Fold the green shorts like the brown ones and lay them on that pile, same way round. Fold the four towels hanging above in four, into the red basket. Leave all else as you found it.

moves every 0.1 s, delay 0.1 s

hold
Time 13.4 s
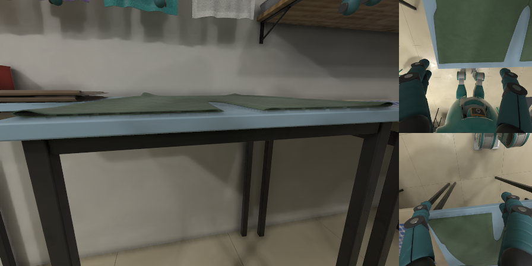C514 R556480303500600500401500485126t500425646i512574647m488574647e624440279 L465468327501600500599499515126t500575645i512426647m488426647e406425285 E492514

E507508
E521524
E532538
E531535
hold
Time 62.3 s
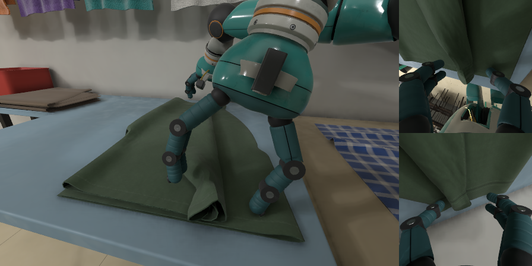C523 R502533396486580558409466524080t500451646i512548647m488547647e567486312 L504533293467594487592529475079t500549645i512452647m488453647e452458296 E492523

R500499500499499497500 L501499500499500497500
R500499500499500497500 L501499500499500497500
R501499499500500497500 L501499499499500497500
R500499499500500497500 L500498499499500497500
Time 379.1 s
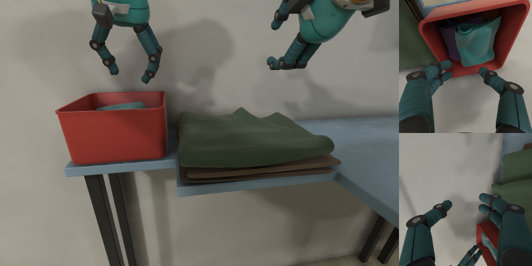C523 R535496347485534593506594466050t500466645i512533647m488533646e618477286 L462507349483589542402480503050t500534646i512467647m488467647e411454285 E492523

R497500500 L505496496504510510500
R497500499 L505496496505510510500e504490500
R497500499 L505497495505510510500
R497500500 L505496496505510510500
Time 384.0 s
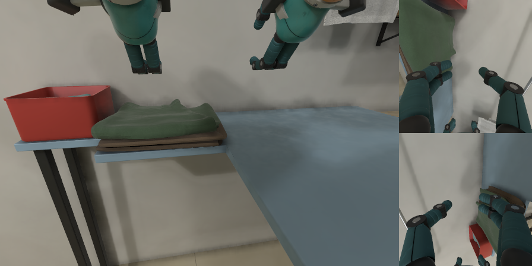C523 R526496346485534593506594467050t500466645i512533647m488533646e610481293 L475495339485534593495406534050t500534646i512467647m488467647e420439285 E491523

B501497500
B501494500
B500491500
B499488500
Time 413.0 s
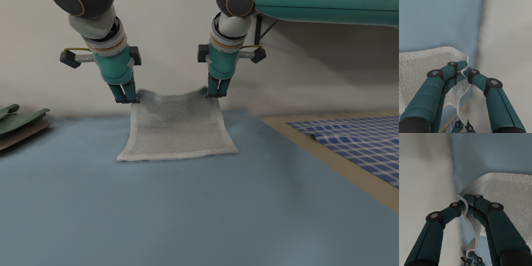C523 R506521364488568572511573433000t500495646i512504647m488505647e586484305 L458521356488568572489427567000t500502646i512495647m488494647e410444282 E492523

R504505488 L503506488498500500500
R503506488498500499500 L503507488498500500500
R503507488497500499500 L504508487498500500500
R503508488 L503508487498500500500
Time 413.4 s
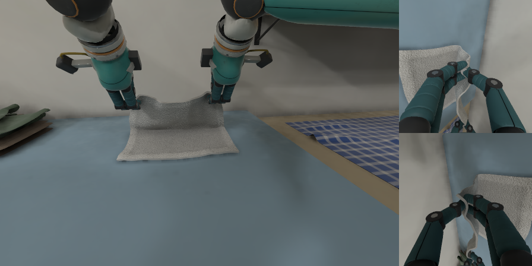C523 R508524359489570570512571431000t500495646i512504647m488505647e588485304 L459524351488570571488428569000t500502646i512495647m488494647e410445282 E492523

R504508488498500500500 L503508488497500500500
R504509488497500500500 L503508489497500499500
R503509489497500500500 L503509489497500499500
R503510490497500500500 L502510489
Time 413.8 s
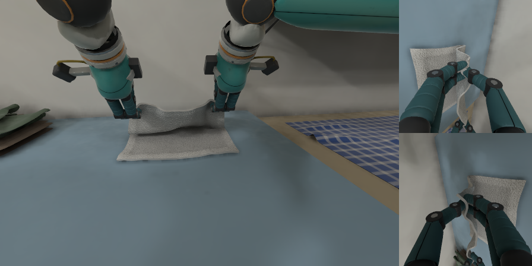C523 R509528354489573568512569428000t500495646i512504647m488505647e590487303 L460527346489573568488431572000t500502646i512495647m488494647e409446282 E492523

R503510490498500499500 L502510489498500500500
R503511491498500499500 L502511490497500500500
R502510491497500500500 L502510491497500500500
R502510492 L502510492497500500500
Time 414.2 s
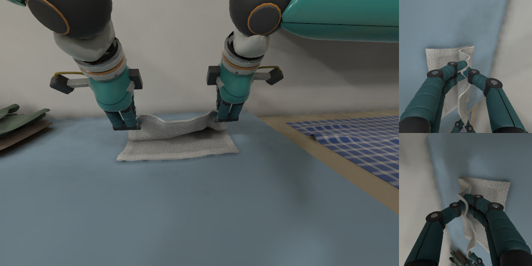C523 R510532350489575566512567426000t500495646i512504647m488505647e591488302 L461532342489575566488433574000t500502646i512495647m488494647e410448283 E492523

R502510493498500500500 L502510492498500499500
R502510493498500499500 L501510493498500499500
R501509494498500499500 L501510494498500500500
R500509494498500500500 L501509494498500500500
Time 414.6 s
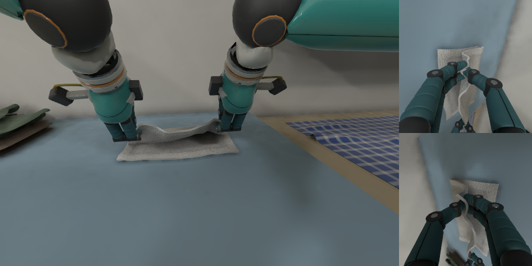C523 R511536346490577563513564424000t500495646i512504647m488505647e592490301 L462536338489577563487436576000t500502646i512495647m488494647e410450284 E492523

R501509495498500500500 L501509495e504502502
R501508495 L500508496499500500500
R501508496498500500500 L501507496498500500500
R500508497 L500508496
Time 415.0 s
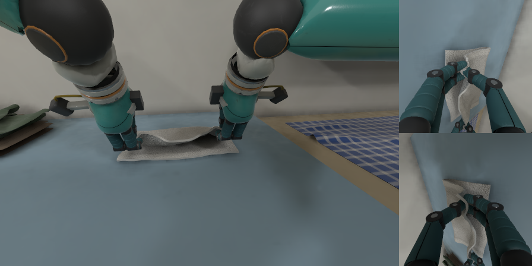C523 R512540344490578561513562423000t500495646i512505647m488505647e593492300 L462540336489578561487438577000t500502646i512495647m488494647e411452284 E492523

R500506498 L500506497
R500503498 L500504498
hold
R500500500 L500500500
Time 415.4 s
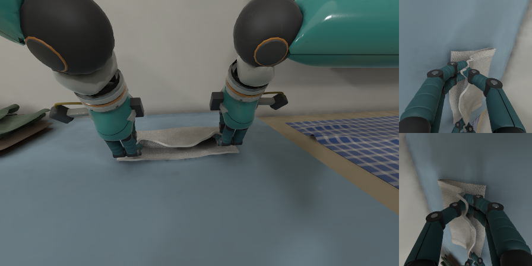C523 R512542343490579561513562422000t500495646i512504647m488505647e593493300 L462542335489579561487438578000t500502646i512495647m488494647e411453285 E492523

hold
Rt500528482i500477487m500477487 Lt500472480
Rt500519488i500485491m500485491 Lt500482487i500515491m500515491
R500500500499500499500t500500496i500502497m500502497 L499500501499500499500t500502496i500498497m500499497
Rt500486499i500514499m500514499 Lt500517500i500486500m500487500
Rt500483501i500516500m500516500 Lt500520501i500484501m500484501
Rt500483502i500515501m500515501 Lt500519502i500484501m500485501
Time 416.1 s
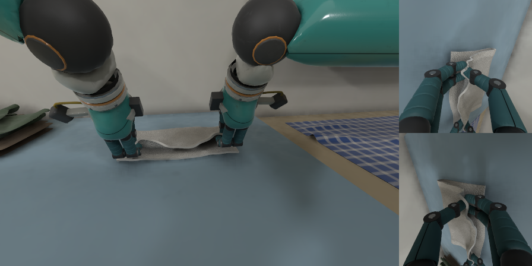C523 R512542343490579560513561422006t500488644i512511646m488511646e592493300 L462542335490579560486439578005t500511644i512489646m488489646e411453284 E492523

Rt500493501i500507501m500507501 Lt500508500i500493500m500493500
Rt500499500i500501500m500501500 Lt500501500i500499500m500499500
Ri500499500m500499500
hold
Lt500499500
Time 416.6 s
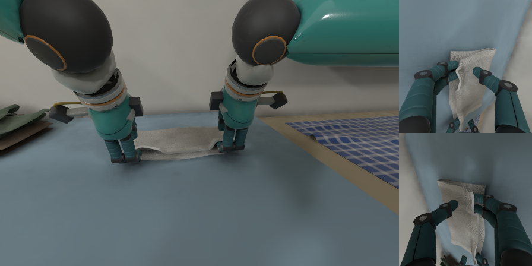C523 R512542343490579560513561422025t500478645i512520646m488521646e592493300 L462542335490579560486439578025t500521645i512480647m488480646e411453284 E492523

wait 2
R500500497 L501500496
R501500493 L501500493
R501500490 L502499491
R501499489 L502499489
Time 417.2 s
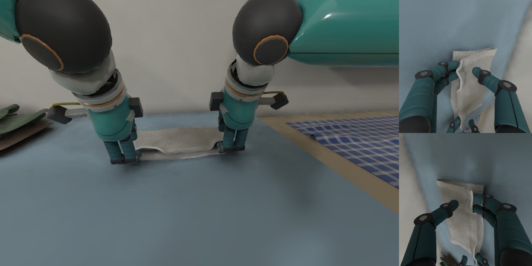C523 R512542341490579560513561422025t500478645i512520646m488520646e593493300 L462542333490579560486439578025t500521645i512480647m488480646e410453284 E492523

R502499489499500500500 L502499489499501501500
R502498489498500500500 L501498489
R502495489497500500500 L502494489497500500500
R502491490496500500500 L501491489496500499500
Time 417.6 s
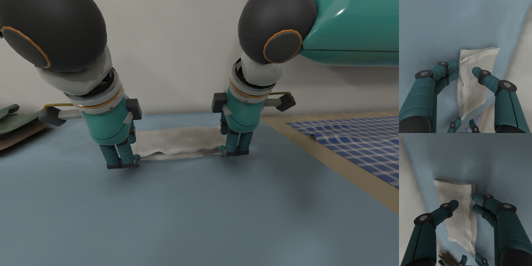C523 R513541336490580559513559421025t500478645i512520646m488520646e594493300 L463541328490580559488440579025t500521645i512480647m488480646e410451284 E492523

R501488492495500500500 L501488491495500499500
R500487493495499499500 L501487494495500499500
R500486495495500499500 L501487496496500500500
R500488497496500499500 L500488497496500500500
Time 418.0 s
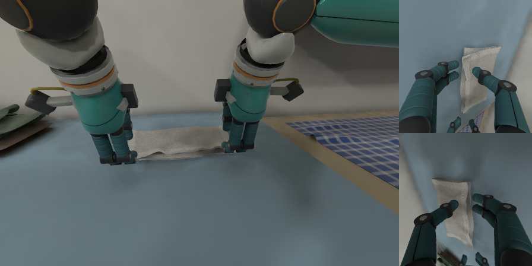C523 R513537333490584554514555417025t500478645i512520646m488520646e594490300 L464536325491584554486445583024t500521645i512480647m488480646e409447282 E492523

R500488498496500500500 L500488498496500499500
R500488498496500500500 L500489499496500499500
R500490499497500499500 L500489500497500500500
R500492500497500499500 L501491500497500500500
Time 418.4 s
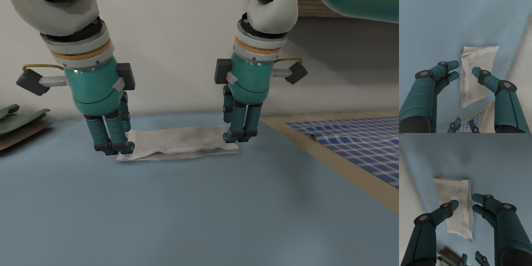C523 R513531332491587548514549414025t500478645i512520646m488520646e593486302 L464531324492587549486451586024t500521645i512480647m488480646e407442280 E492523

R500496500498500500500
L500499500
hold
R500500500
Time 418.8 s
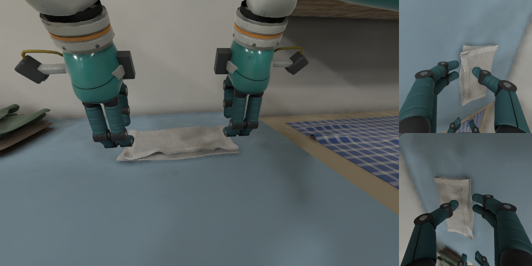C523 R513529332492588546515547413025t500478645i512520646m488520646e593485302 L464529323492588547486453587024t500521645i512480647m488480646e407441280 E492523

R501500500t500495500i500505500m500505500 L500499500t500504500i500496500m500496500
R503498501501500500500t500487500i500513500m500513500 L501498502500497499500t500511500i500489500m500489500
R505496501503500500500t500488500i500512500m500512500 L502497504499494498500
R506495501503500500500 L502497504498492497500
R506495501503500501500 L502497505499491497500
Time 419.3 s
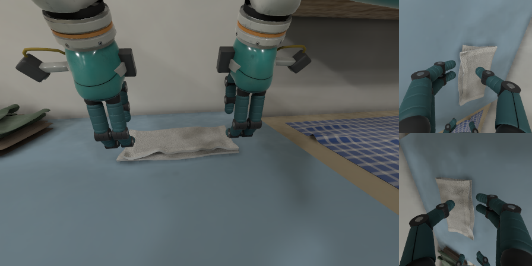C523 R515528332492587548515549414044t500469645i512530647m488530647e594484302 L465529324492588546481453587041t500529645i512472647m488472647e408441280 E492523

R507494501504500501500 L503497505499491497500
R508493501504500500500 L503497506498490496500
R508492502504500500500 L504497507498489496500e505497502
R508492502505500501500 L504497508498488495500
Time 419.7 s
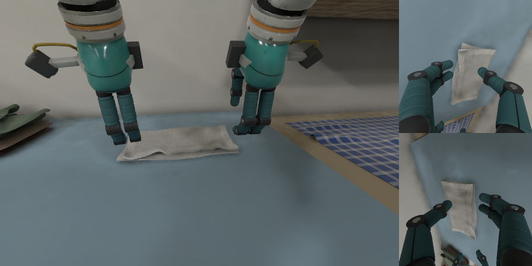C523 R518525333491584553514554417050t500466645i512533647m488533647e599482300 L466527327490590542465457583046t500532645i512469647m488469647e410441281 E492523

R508492502505500501500 L505497508498487495500
R509492502505500500500 L505498507498487495500
R508491502506500500500 L505498508498487495500
R508491502506500501500 L505498509498486495500
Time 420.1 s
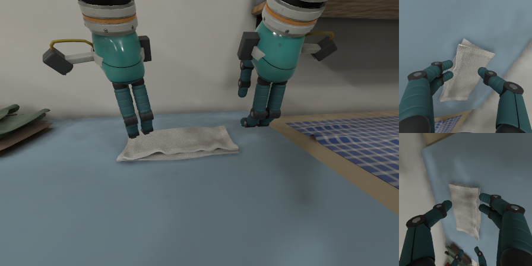C523 R521522334490581558514559421050t500466645i512533647m488533647e602481298 L468526330489592538448462577046t500532645i512469647m488469647e412442282 E492523

R508491502506500501500 L506499510498485495500
R509491503506500501500 L506499510498485495500
R508490503506500501500 L507500510497485494500
R508489503506501501500 L507500510497485494500
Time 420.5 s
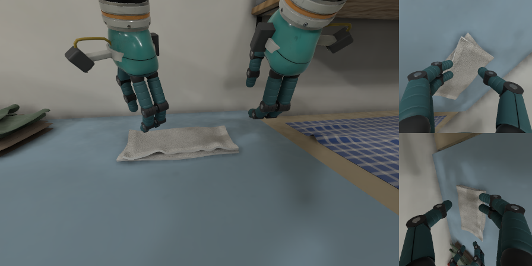C523 R525518335489575566513567426050t500466645i512533647m488533647e606479296 L470525334488594533430469564046t500532645i512469647m488469647e416444285 E492523

R507489503506500501500 L507500511498484494500
R507490503506500500500 L508500512498484494500e512504505
R507490503506500500500 L509502512498484494500e515504506
R507490503506500501500 L510503513498485495500
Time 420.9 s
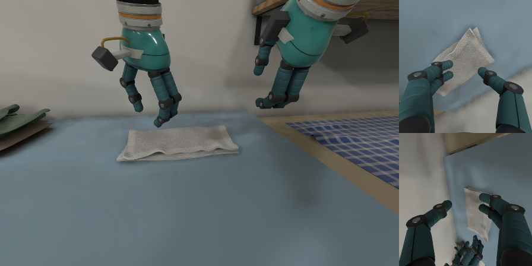C523 R528513337488568573512574434050t500466645i512533647m488533647e611477293 L474526339490596526413479544046t500532645i512469647m488469647e421447287 E492523

R506490503506500501500 L511504513497485494500
R506490503506500501500 L511504513498485494500
R505491504506500501500 L511505512498485495500
R504491503506500501500 L511506511498486495500
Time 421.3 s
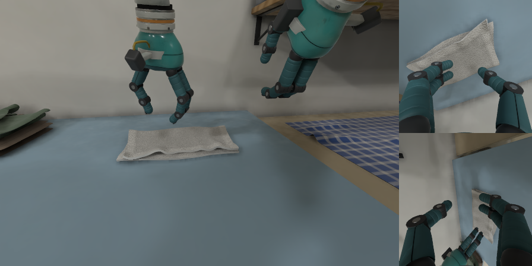C523 R531509338487561578510579440050t500466645i512533647m488533647e613475291 L478527344492597522404487526046t500532645i512469647m488469647e426450289 E492523

R504491503506500501500 L509507511498486495500
R504492502505500501500 L508507510498487495500
R504493502505500500500 L507508509498488495500
R503493502505500500500 L506509507498488495500
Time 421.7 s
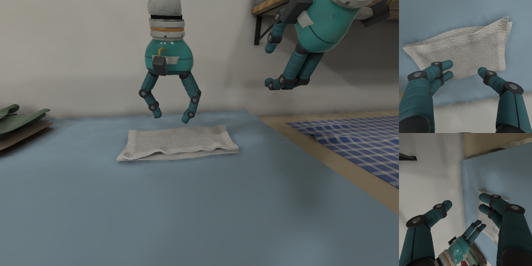C523 R532505340486554583509584446050t500466645i512533647m488533647e616474289 L482530349496598517400495505046t500532645i512469647m488469647e432455291 E492523

R502494502504500501500 L505508506499489496500
R502494502504500501500 L504509505499491497500
R502494502504500501500 L502515504499494498500
R502495501504500500500 L501521503500496498500e504510501
